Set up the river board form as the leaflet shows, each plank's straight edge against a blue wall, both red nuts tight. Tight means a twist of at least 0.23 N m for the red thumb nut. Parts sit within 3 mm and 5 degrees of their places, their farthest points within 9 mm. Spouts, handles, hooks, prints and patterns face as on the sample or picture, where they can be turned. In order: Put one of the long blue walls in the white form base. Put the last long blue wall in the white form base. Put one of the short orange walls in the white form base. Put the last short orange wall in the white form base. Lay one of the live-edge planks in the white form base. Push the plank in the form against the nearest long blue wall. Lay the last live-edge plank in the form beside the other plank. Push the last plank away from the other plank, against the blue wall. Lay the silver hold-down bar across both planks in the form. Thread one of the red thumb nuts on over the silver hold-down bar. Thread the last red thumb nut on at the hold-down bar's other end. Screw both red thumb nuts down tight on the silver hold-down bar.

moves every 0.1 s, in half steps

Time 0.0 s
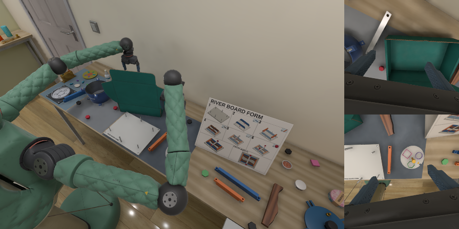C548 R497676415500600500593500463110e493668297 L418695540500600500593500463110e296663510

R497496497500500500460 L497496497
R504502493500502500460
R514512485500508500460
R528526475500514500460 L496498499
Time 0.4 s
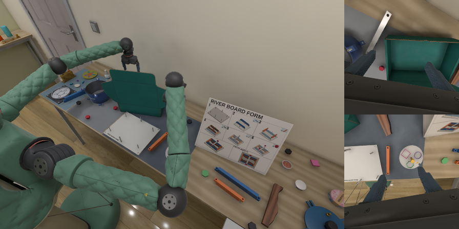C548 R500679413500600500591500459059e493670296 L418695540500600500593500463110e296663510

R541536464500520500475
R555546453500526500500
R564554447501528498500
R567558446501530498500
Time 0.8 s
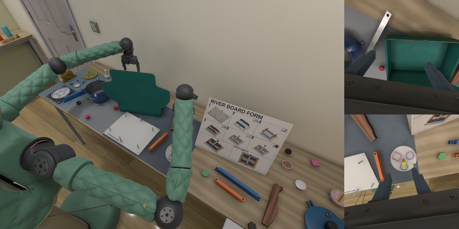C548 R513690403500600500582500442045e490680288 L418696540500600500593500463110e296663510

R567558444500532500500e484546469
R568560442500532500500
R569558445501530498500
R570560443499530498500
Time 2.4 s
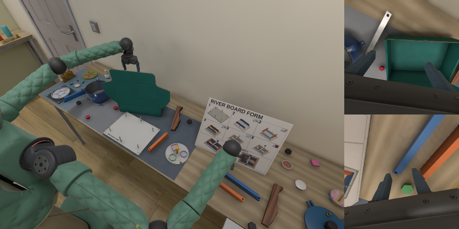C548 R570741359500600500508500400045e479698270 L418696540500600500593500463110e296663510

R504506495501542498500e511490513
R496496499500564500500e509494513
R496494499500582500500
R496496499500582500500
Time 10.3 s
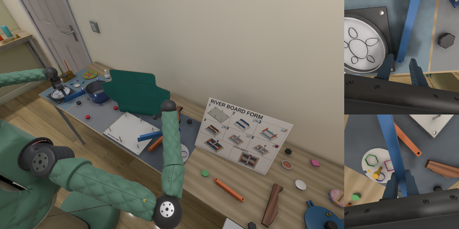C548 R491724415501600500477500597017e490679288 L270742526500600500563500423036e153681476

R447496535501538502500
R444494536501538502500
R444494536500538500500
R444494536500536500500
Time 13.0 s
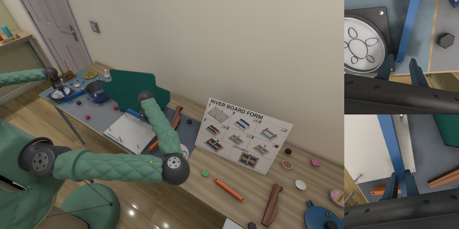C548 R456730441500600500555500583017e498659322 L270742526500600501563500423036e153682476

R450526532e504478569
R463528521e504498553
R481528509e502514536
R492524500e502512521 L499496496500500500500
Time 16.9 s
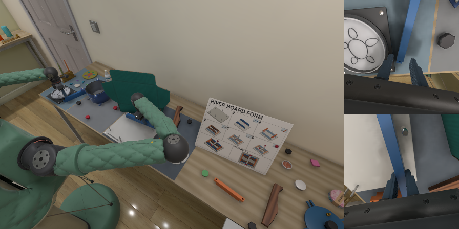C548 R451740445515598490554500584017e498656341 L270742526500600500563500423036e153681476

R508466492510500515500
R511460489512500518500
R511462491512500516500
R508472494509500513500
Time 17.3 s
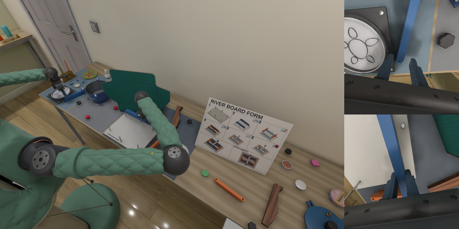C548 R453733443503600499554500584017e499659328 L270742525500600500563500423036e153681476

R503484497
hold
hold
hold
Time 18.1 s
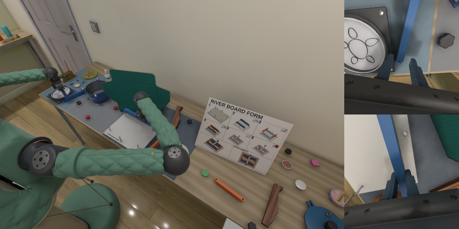C548 R450735445500600500555500583017e499660331 L270742526500600500563500423036e154681476

R491524502
R497518497
R499508498
hold
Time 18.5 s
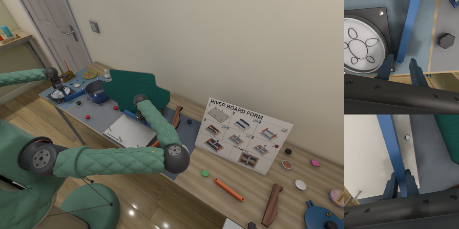C548 R448740446500600500555500584017e499661332 L270742526500600500563500423036e153681476

hold
hold
R501518498
R501538498
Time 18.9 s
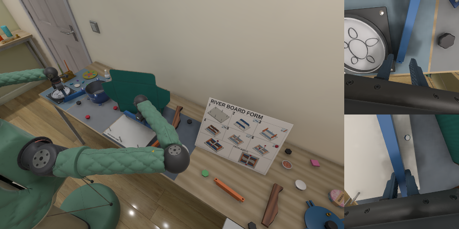C548 R448744446500600500555500584017e499661333 L270742526500600500563500423036e153681476

R501542498e499502527
R500534500
R498516499
R499502498
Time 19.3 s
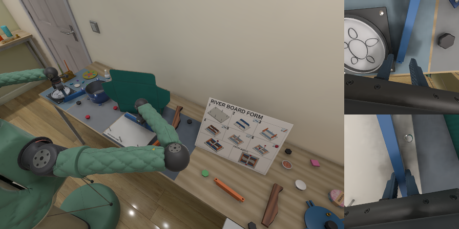C548 R448750446501600500555500584017e499662335 L270742526500600500563500423036e153681476

hold
hold
R501498498500500500518 L516502511
L531508523
L533516524
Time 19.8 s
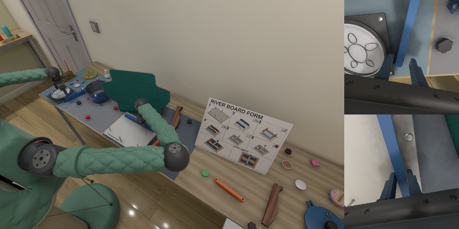C548 R448750446501600500555499584034e499662335 L274743528500600500563500423036e157682479

L524522519500498500500
L512526510
R497496497 L504530501
L499528498
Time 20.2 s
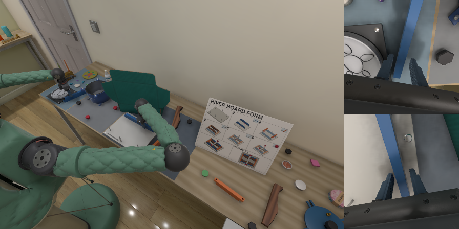C548 R448750446501600500555500584035e499662335 L277748531500600500564500423036e160685482

L499520498
L500514500
L500510500
hold
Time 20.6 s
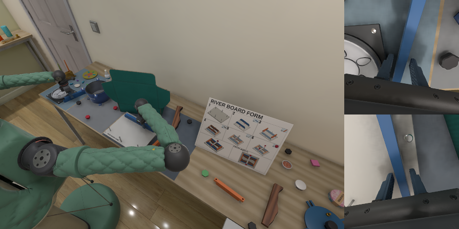C548 R448750446501600500555500584035e499662335 L277753531500600500564500423036e161686483

hold
L499496498502500501464
hold
hold
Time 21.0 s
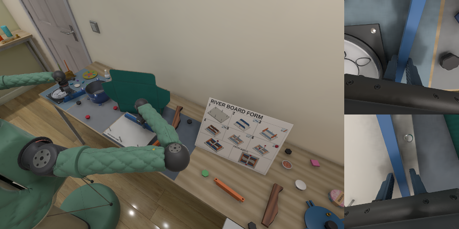C548 R448750446501600500555500584035e499662335 L277753531500600501564501423017e161686483

hold
hold
hold
R499484498 L499482498
R499468496 L499462498
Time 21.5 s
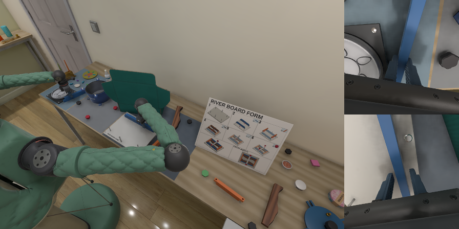C548 R448749446501600500555500584035e499662334 L277752531500600500564501423017e161686483

R503450490 L499440489501498498500
R509436484500502500500 L496422476501492498500e498476499
R522430467500504500500 L496416453500484500500e493472496
R535432449500506500500 L496416432500478500500
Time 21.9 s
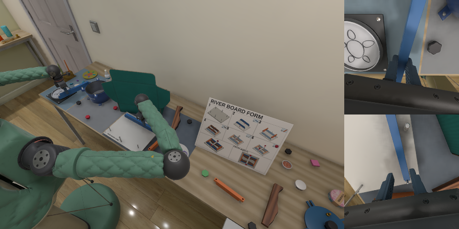C548 R452735441501600500557499582035e499661326 L277736524500600501570501429017e158681481

R542444437500508500500 L495424420501476498500
R548456430500508500500 L494426415501474498500
R552468425500508500500 L493430413498472499500
R553476428498508499500 L494432417498472499500
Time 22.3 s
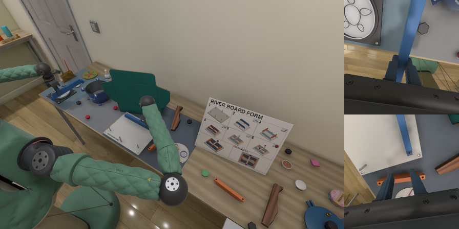C548 R463726425500600501562499579035e496669305 L275720506500600501583500445017e153676476

R548482432498508499500 L494436424500474500500
R541484443500506500500 L494446432500478500500
R528488458500504500500e492514477 L495458449498484499500e497482497
R518490472498504499500e491514481 L495470465498488499500
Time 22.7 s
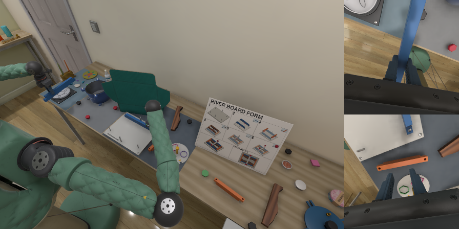C548 R471723414500600500565500576035e491676291 L274709493500600500591500458017e151673474

R509494484e496510493 L497484482
Re501504502
hold
hold
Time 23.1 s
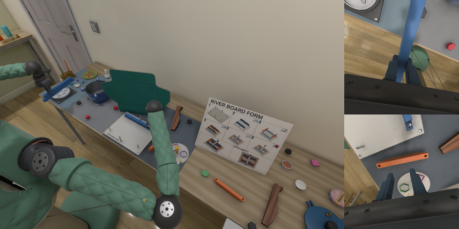C548 R472723413500600500565500576035e490678288 L274709491500600500591500459017e151672474

L498496499502500499500
hold
hold
R496496499
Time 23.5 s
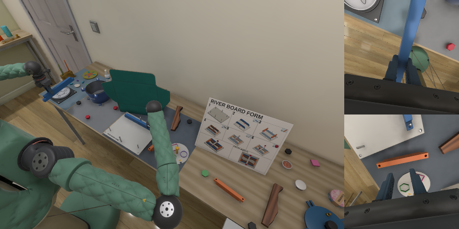C548 R472723413500600500565500576035e490678288 L275708491500600500591500459017e151672474

hold
hold
hold
B499498500
B497491500
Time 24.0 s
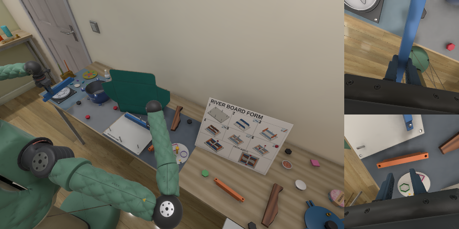C548 R472723413500600500565500576035e490678288 L275708492500600500591500459017e151672473

B495481500
B492471500
B490464499
B488456499
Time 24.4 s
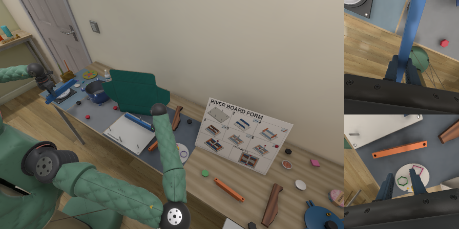C548 R481723405500600500565500576035e500678280 L284709484500600500591500459017e161672467

B486451500
B485447500
B485444500
B485444500
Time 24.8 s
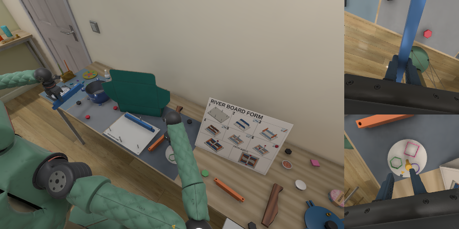C548 R500723391500600500566500576035e519678266 L303708470500600500591500459017e180672452

L498498499 B484445499
B486451499
B487455499
B489461500
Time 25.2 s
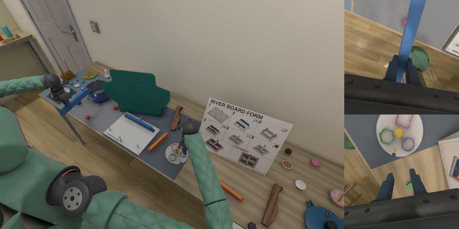C548 R518723378500600500566500575035e537678252 L321708457500600501591500459017e198672438

B491469500
B494478500
B497489500
hold
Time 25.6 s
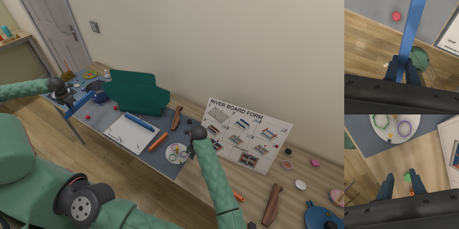C548 R528723370500600500566500575035e546678246 L331708449500600501591500459017e206672431

hold
hold
hold
hold
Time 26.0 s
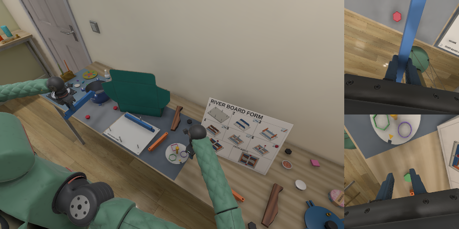C548 R527723370500600500566500576035e545678246 L330709449500600500591500459017e207672432

hold
hold
hold
hold
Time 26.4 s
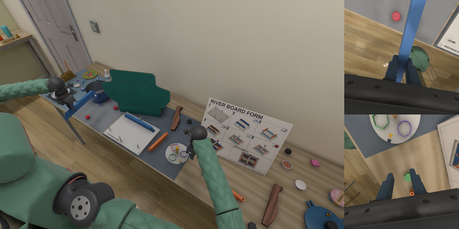C548 R527723370500600500566500575035e545678246 L330708449500600500591500459017e207672432

R510498488500500500510 L510500493501494498500
R528500475 L529502485500488500500
R547502459 L550504477502482501500
R562504449 L567506469502476499500
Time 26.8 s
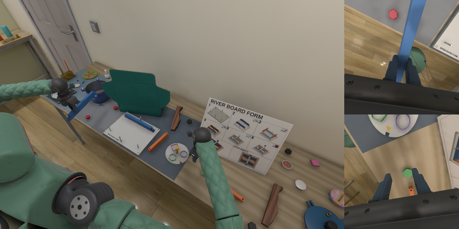C548 R533724365500600500566500575045e543681240 L336710447500600501594500467017e212672438

R575506438e473536449 L579508464501470498500e581500568
R581504433 L588510460501468498500e593500576
R581504431 L590510459501466498500e606504575
R581508431e472528457 L590512459501464498500e611502572
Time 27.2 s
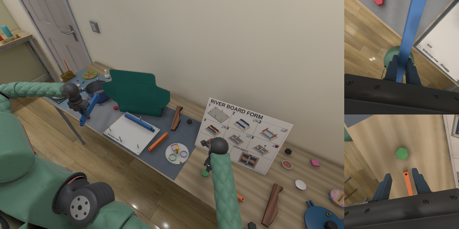C548 R551725351499600500566500576045e536689227 L356712438500600501600500492017e232672453

R581516431e475526464 L590512459501464498500e614502567
R581522433e476520466 L590510459501464498500e620502560
R579528433e478512469 L592510459501464498500e624502555
R578534435e482512476 L592512459501464498500e625504549
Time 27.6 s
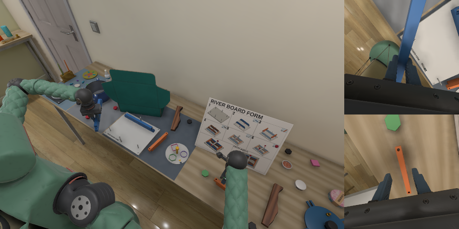C548 R569731337499600500566500576045e529695219 L376716429500600501598500519017e257672466

R570536441e484510481 L593512457501464498500e628504542
R555536453e491506489 L590512459501466498500e626504533
R537532465e495502495 L588512460501464498500e625506527
R523522477 L588510460501464498500e625508520
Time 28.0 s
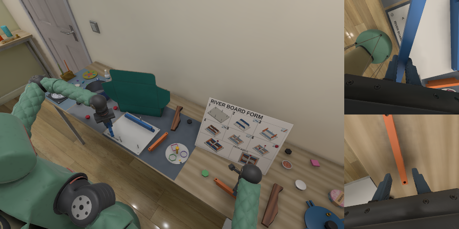C548 R583740326499600500566501575045e525697214 L398719420500600501589500546017e284673474

R510508488 L590510459501464498500e629504515
R501500496 L592512459500464500500e628504509
L592510459500464500500
L588510458502466499500
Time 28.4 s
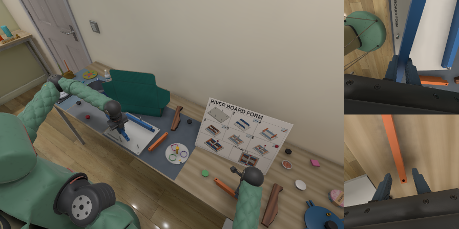C548 R585742325500600500566500576045e525698214 L416722413500600500575500566017e311674476

L579514462502470499500
L564518470501474498500
R496494499 L546518477501480498500
L529516485500488500500
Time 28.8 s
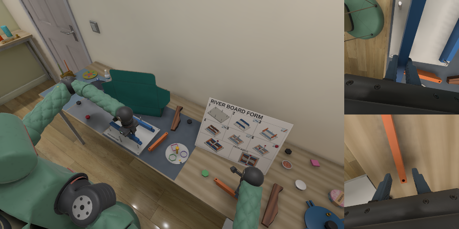C548 R585742325500600500566500575045e525698213 L434727405500600501558499582017e328676474

L512508493500494500500
hold
hold
hold
L498496499
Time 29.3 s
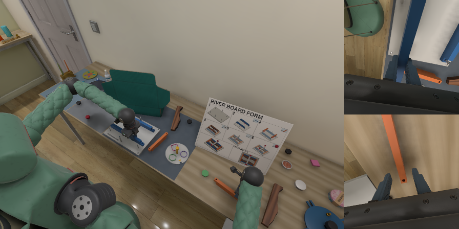C548 R585742325500600500566500575045e525698213 L436728404501600500556499583017e331678474

L491502504
L476510512
L460520524
L448526531
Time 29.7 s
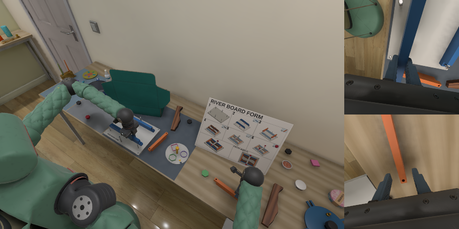C548 R585742325500600500566500575045e525698214 L432731407501600500556499583017e325679475

L453530528501498502500
L473528515
L488526505
L496522501
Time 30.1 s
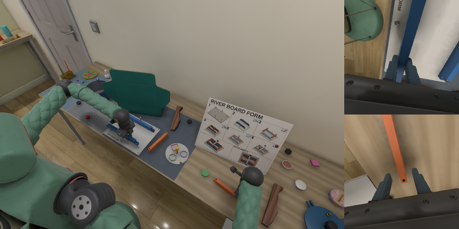C548 R584741325500600500566500575045e525698213 L425737411500600501555500584017e317683475

L498512499
hold
hold
hold
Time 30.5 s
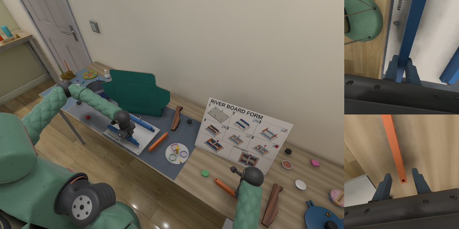C548 R585742325500600500566500575045e525698214 L425740411500600501555500584017e317684475

hold
hold
L498518499e504508501
L496538499e507520498
L496542499e507524498
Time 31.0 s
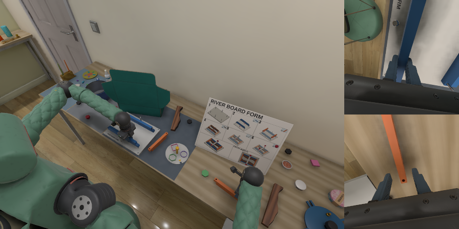C548 R585742325500600500566500575045e525698214 L425745411500600501555500584017e317686475

L497534497
L499518498
hold
L496498499
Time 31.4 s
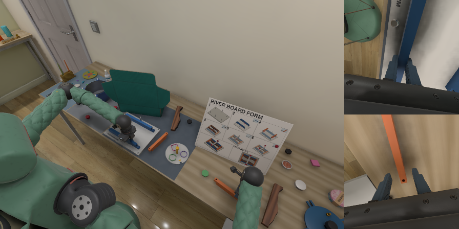C548 R585742325500600500566500575045e525698214 L425750411500600501555499584017e317689475

hold
R496496501 L496500499500500500519
R483500510
R470510519500498500500
R467528520
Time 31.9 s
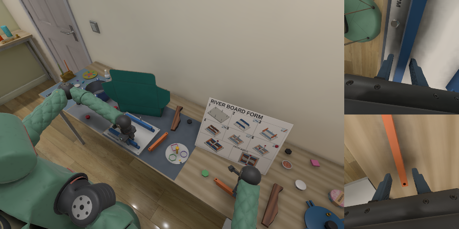C548 R582743327500600500565500576045e525697214 L425750411500600501555500584036e316689475

R473546515e507500510
R483544508
R493532502500500500460
R496516499501500498460
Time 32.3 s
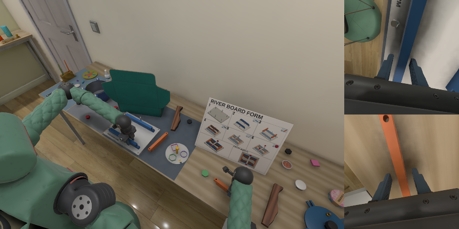C548 R578752329500600499565501576045e525697214 L425750411500600501555500584036e317689475

R497504497501500498460
R496498499500500500474
hold
hold
